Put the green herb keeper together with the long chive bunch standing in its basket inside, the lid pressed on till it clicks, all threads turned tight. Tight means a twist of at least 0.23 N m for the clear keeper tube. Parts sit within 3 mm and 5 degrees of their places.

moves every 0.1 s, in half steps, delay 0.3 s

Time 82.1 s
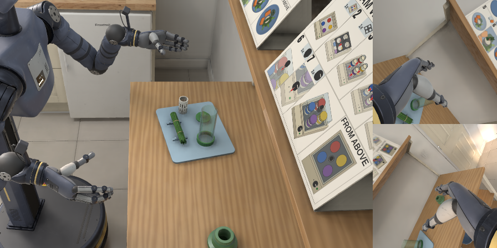C545 R455718412584512553550519416096t515488623i521606624m504606625r487607622l472604602e345765414 L501711550573504432432491427096t515512623i521394624m504394625r487393622l472396602e420772602

hold
B505500494
B517500479
B532499460
R509504496 L511506495 B543498447
B546498444
B542498450
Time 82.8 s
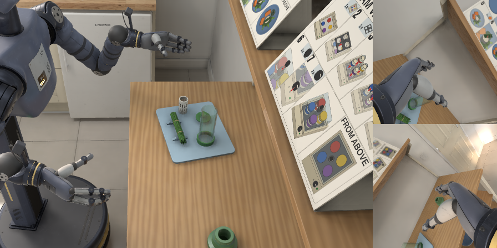C545 R454717408586511549547518414096t515488623i521606624m504606625r487607622l472604602e345765414 L505710545570503429429491430096t515512623i521394624m504394625r487393622l472396602e425772600

R493498500 L494496499 B530499463
L491494504 B514500483
R492496506
hold
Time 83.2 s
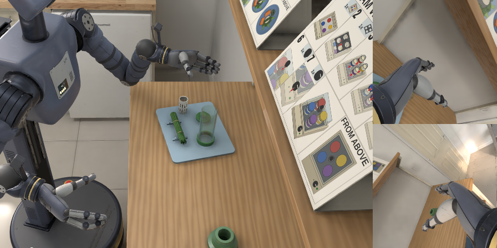C545 R456718391593512535533519407096t515488623i521606624m504606625r487607622l472604602e347765416 L528711518558504419419490442096t515512623i521394624m504394625r487393622l472396602e455772586

hold
L504502499
L503502498
R500500500
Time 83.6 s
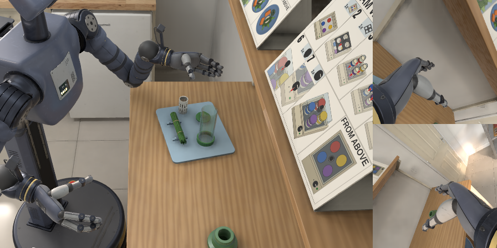C545 R454718391593512534531518407096t515488623i521606624m504606625r487607622l472604602e347765416 L528710516557503418418491443096t515512623i521394624m504394625r487393622l472396602e460772583

hold
hold
hold
hold
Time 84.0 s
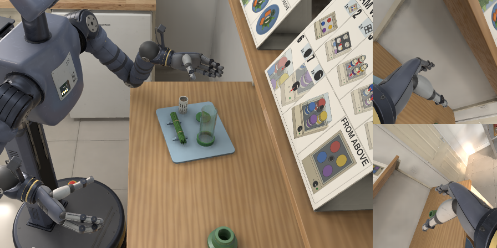C545 R455718390593512534532519407096t515488623i521606624m504606625r487607622l472604602e347765416 L529711516557504418418491443096t515512623i521394624m504394625r487393622l472396602e460772583

Lr500501500
Li501500500m501500500r500518501l500505503
Li502500500r501547490l503533506
Li502500500m502500500r502562461l507560489
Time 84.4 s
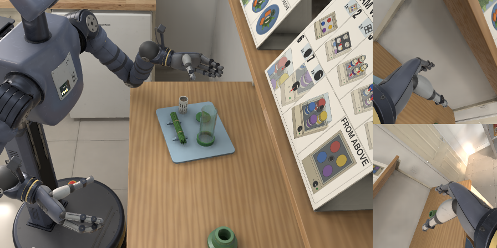C545 R455718390593512534531519407096t515488623i521606624m504606625r487607622l472604602e347765416 L529711516557504418418491443096t515512623i521394624m504394625r487393622l472396602e460772583

Lr502543450l507556460
Lr501517458l502528455
Lr501502481
Ll501500492
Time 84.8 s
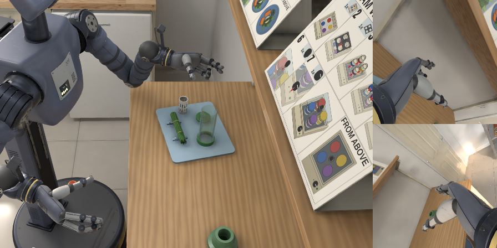C545 R455718390593512534531519407096t515488623i521606624m504606625r487607622l472604602e347765416 L528711516557504418418491443096t515512623i523395624m506394625r489453597l477446601e460772583

Lr500500498l501500498
Rr500499500 Ll501500498
Ri501500500m501500500r500482501l500495503 Lr500500499l500499497
Ri502500500r501452490l503467506 Ll500500498
Ri502500500m502500500r502438461l507440489
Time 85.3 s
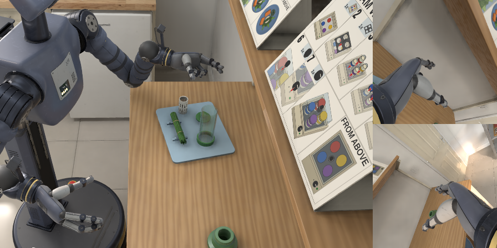C545 R455718390593512534531519407096t515488623i521606624m504606625r487607622l472604602e347765416 L528711516557504418418491443096t515512623i523394624m506394625r490460567l479462563e460772583

Rr502457450l507444460
Rr501484462l502472455
Rr501498481
Rl500502491
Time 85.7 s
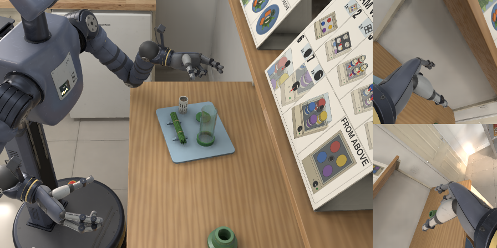C545 R455718390593512534531519407096t515488623i523605624m505606625r488556609l476568607e347765416 L528711516557504418418491443096t515512623i523394624m506394625r490460566l478461560e460772583

R503502500t500503501i500498501m500497500r500500496l501500496
R515512504498500501500t500505502i500495502r500500498l501500497
R532526504496500505500t500502501i500498501
R552540507493500507500t500506502i500497501m500496501r500500499
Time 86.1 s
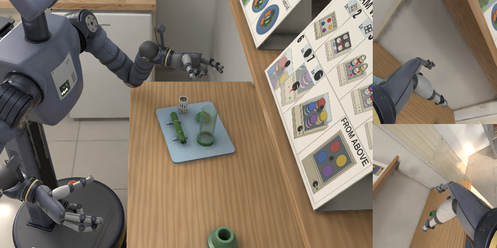C545 R455718390593512534531519407096t515488623i523606624m506606625r490540568l478540563e347765416 L528711516557504418418491443096t515512623i523394624m506394625r490460566l478461560e460772583

R569552510491500509500t500499500i501501500m500499500
R577560512491500511500m500501500
R578562513491500511500
R577562512491500511500
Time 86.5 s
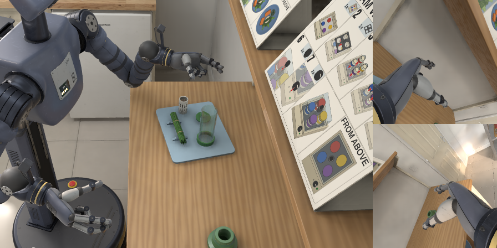C545 R461723391593516534531517406096t515492624i523602626m506603626r490540566l479540560e350766414 L528711516557504418418491443096t515512623i523394624m506394625r490460566l478461560e460772583

R577564512491498511500
R580564512491498511500
R580562512491500511500
R580562512491500511500e567518504
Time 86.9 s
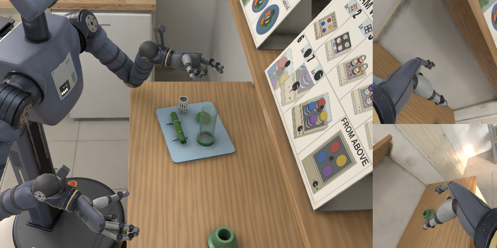C545 R478737394591525533530513406096t515491624i524602626m506604626r490540566l479540560e361769411 L528711516557504418418491443096t515512623i523394624m506394625r490460566l478461560e460772583

R580564512491500511500e566514507
R578564513491500511500
R578562513491500511500
R580562512491500511500
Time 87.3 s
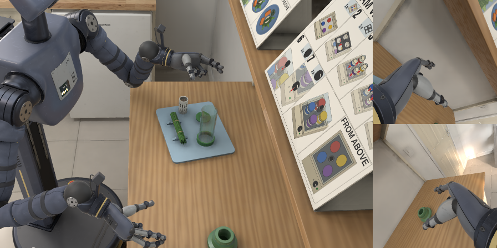C545 R495751397588534532531509405096t515491624i524602626m506604626r490540566l479540560e375773412 L529711516557504418418491443096t515512623i523394624m506394625r490460566l478461560e460772583

R580562512491500511500
R574560511491500511500
R569556510491500509500
R555544508493500507500e548498515
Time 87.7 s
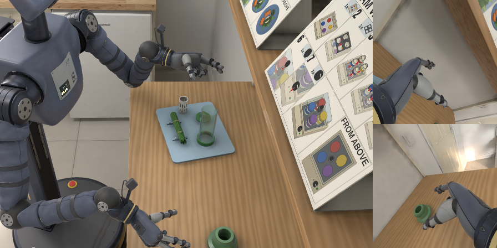C545 R512765399585544529531505405096t515491624i524602626m506604626r490540566l479540560e390776416 L528711516557504418418491443096t515512623i523394624m506394625r490460566l478461560e460772583

R536530506496500505500e533496509
R518514502498502504500e518500505
Re507502503
R500500500500500500500
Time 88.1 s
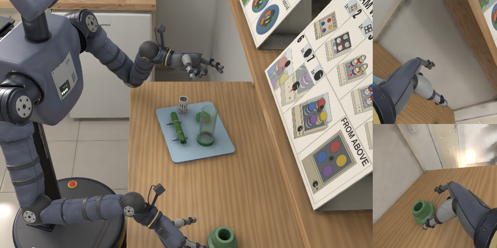C545 R527777402581551527531500405096t515491624i524602626m506604626r490540566l479540560e403777420 L529711516557504418418491443096t515512623i523394624m506394625r490460566l478461560e460772583

hold
hold
R512508504
R526518509
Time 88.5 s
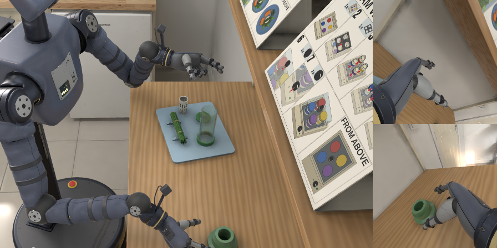C545 R529779402581553526531500405096t515491624i524602626m506604626r490540566l479540560e405776421 L529711516557504418418491443096t515512623i523394624m506394625r490460566l478461560e460773583

R539526514
R546532516
R546530516
R539526514
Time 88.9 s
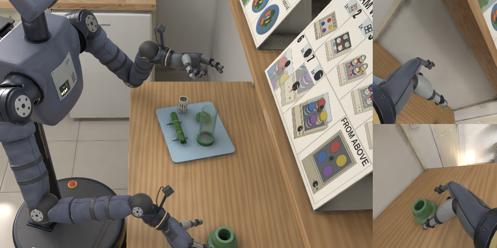C545 R532781403581553526531500405096t515491624i524602626m506604626r490540566l479540560e407777422 L528711516557504418418491443096t515512623i523394624m506394625r490460566l478461560e460773583

R531522510500502500500
R523516508
R512508504
hold
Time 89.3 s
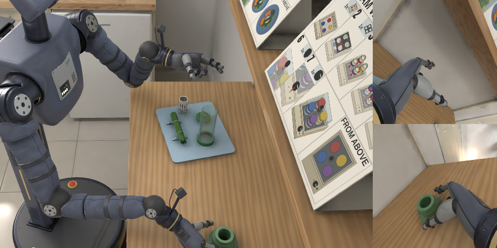C545 R541787406581553526531500405096t515491624i524602626m506604626r490540566l479540560e416776427 L529711516557504418418491443096t515512623i523394624m506394625r490460566l478461560e460773583

hold
hold
Rt500505501i500498500m500496500
Rt500506501i500498500
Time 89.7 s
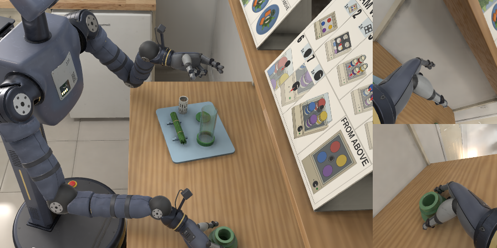C545 R545789407581553526530500405096t515491624i524602626m506604626r490540566l479540560e419776430 L529711516557504418418491443096t515512623i523394624m506394625r490460566l478461560e460773583

Rm500496499
Rt500503500m500496500
Rt500503499m500495500
Ri500504498m500494500
Rt500503500i500508498m500495500
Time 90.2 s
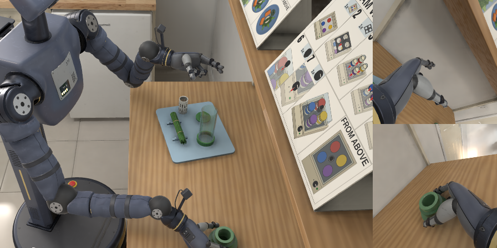C545 R544789407581553526530500405086t515496625i524596627m506600625r490540566l479540560e419776430 L529711516557504418418491443096t515512623i523394624m506394625r490460566l478461560e460773583

Rt500506500m500495500
Ri500507498m500499500
Rt500505500
Rt499505500
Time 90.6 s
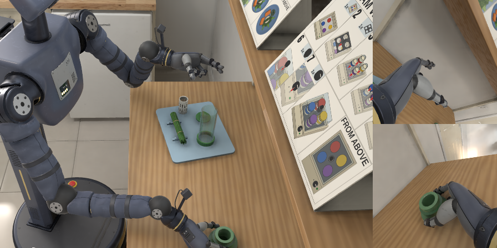C545 R544789407581553526530500405081t515500624i523597627m506594625r490540566l479540560e419776430 L529711516557504418418491443096t515512623i523394624m506394625r490460566l478461560e460773583

Rt500508500i500496501m500495500
Rt501524498i500488503m500487499r500501498l500500498
Rt502538494i499481504m500479498r500500497
Rt503541492i499482503m500476497r500500497l501500497
Rt503540490i499483501m500475496r500500497
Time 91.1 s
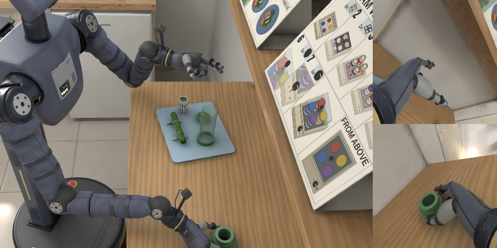C545 R544789407581553526530500405077t515506624i523603625m506594625r490540566l479540560e419776430 L528711516557504418418491443096t515512623i523394624m506394625r490460566l478461560e460773583

Rt503541489i499482500r500500497l501501498
Ri499485499r500500497l500500498
Rt503541488m499475495r500500497l500500498
R500496500
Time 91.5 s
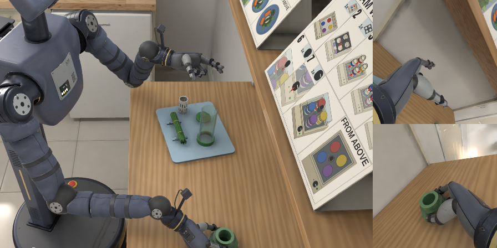C545 R544789407581553526530500405065t515511625i523593628m506590625r490540562l479540557e419776430 L528711516557504418418491443096t515512623i523394624m506394625r490460566l478461560e460773583

R500478500r500501497l500501498
R497460502
R487452516499494498500e488498484
R471460535499490498500t503540489r500501499l500501498e472504481
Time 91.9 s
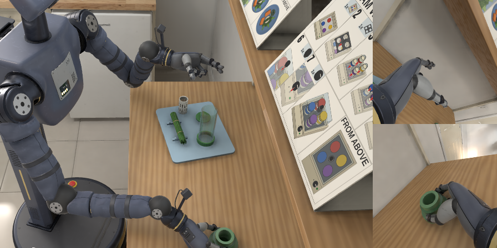C545 R544789407581553526530500405063t515512625i523591627m506591625r490540559l479540554e419776430 L529711516557504418418491443096t515512623i523394624m506394625r490460566l478461560e460773583

R456474556500484500500
R444488569500480500500
R439498577502478499500i501487501r499502499
R439498577502478499500
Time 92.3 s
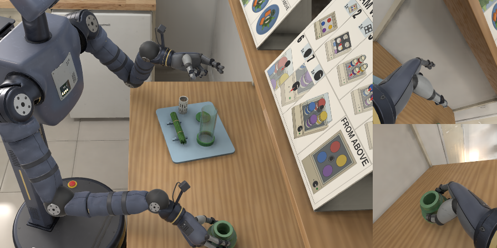C545 R541782411580553528534500406063t515513625i522591627m506591625r490541557l478541552e416776427 L529711516557504418418491443096t515512623i523394624m506394625r490460566l478461560e460773583

R441498579500476500500e441508490
R439498577500476500500e444504486
R439498577500478500500e446504489
R439498577502478499500e448502493
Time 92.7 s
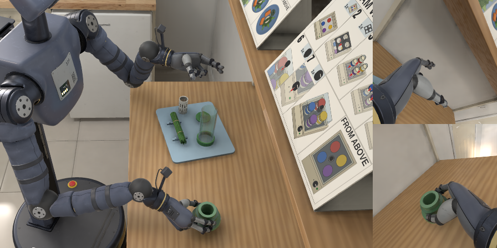C545 R529781427575553540547500412063t515513625i523591627m506591625r490543556l478542551e404779426 L529711516557504418418491443096t515512623i523394624m506394625r490460566l478461560e460773583

R439498580502476499500e451500493
R441500576499478498500e454500494
R446502570499480498500
R454508560500482500500
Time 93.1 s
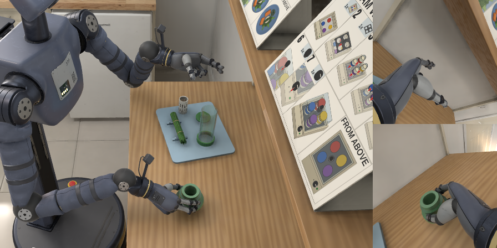C545 R516781444567553552561500421063t515512625i523591627m506591625r490543556l478542551e392780424 L529711516557504418418491443096t515512623i523394624m506394625r490460566l478461560e460772583

R471524538500488500500
R487538516
R497534502
R500524500
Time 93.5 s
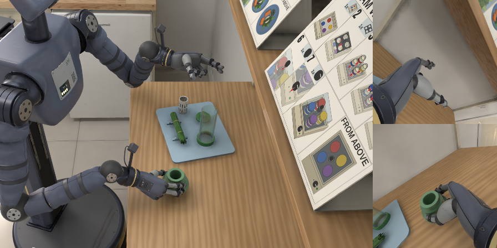C545 R504782459559553561572500430063t515512625i523591627m506591625r490543556l478542551e384781424 L529711516557504418418491443096t515512623i523394624m506394625r490460566l478461560e460772583

R499512498
hold
hold
Rt501540488
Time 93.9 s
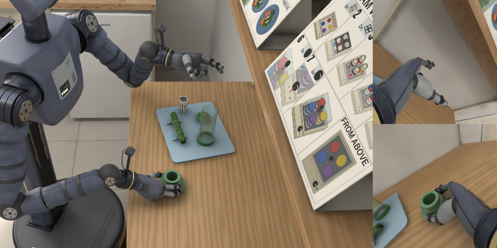C545 R502789461558553562573500432063t515512625i523591627m506591625r490543556l478542551e380781426 L529711516557504418418491443096t515512623i523394624m506394625r490460566l478461560e460772583

R500502500t501531493i500490500m500480497 L500502503t500496501i500507501m500504500
Rt500511499i500497500m500493500 L500516514506502501500t500488501i500515501m500512500
R500500500t500499500i500501500m500501500 L504532529510504503500i501514501m500512500
Rt500498500i500502501m500502500 L502550548513508505500t500487500i501511500m500512500
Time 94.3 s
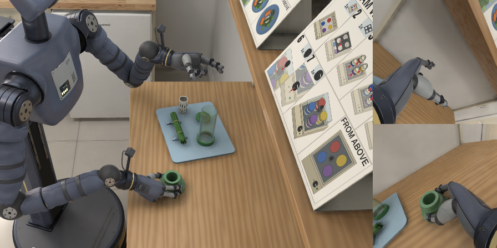C545 R502789461558553562573500432063t515512625i523591627m506591625r490543556l478542551e380781426 L529711516557504418418491443096t515512623i523395624m506394625r490460566l478461560e460772583

Rt500498500i500503501m500503500 L497562561517510507500t500490500i500504500m500511500e446486604
R498498501t500497499m500504500 L491566570520510508500t500494500i500504500m500505500e436476614
Rt500483499i500508498m500511500r500498504l501498504 L486568574522508507500i499500500m501500500e426468611
Rt500481499i500510497m500512500r500499504l500499503 L482568572519508506500t500492500i500504500m500502500r500500499l500500499e420460605
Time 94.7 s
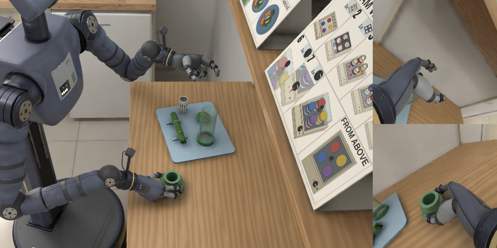C545 R502789461558553562573500432069t516509625i523594627m506593625r490543556l478542551e380781426 L529719523553512416416493446071t515497624i524412626m506409625r490460566l478461560e455772593

R499498498t499486499i501511496m500507500r500498507l501498506 L478566572519508506500t500498500i500501500r500499500
R489492488t499496500i500504499m500499500r500500504l500500503 L475564572519510506500t500493500i500503500m500505500r500500499
R477486475r500500503l500500503 L471562570520510508500t500503500i500499500m500501500r500500501l501500500
R463478462501498502500r500500502l500500502 L465562569520508508500
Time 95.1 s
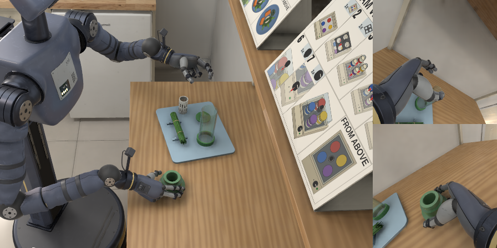C545 R502789461558553562573500432096t516492624i523604625m506605625r490542559l478540554e380781426 L525735539547527416413496451060t515490624i523415626m506413625r490460566l478461560e439766616

R458470451r500500502 L465562569520508508500i500499500
R462462446498494501500e468444417 L464564567520510508500m500499500
R471454445497488502500i500498501r500500501l501500501e481426401 L461564567522510507500
R482450447495482503500i500497501r500499501 L465560564522510507500
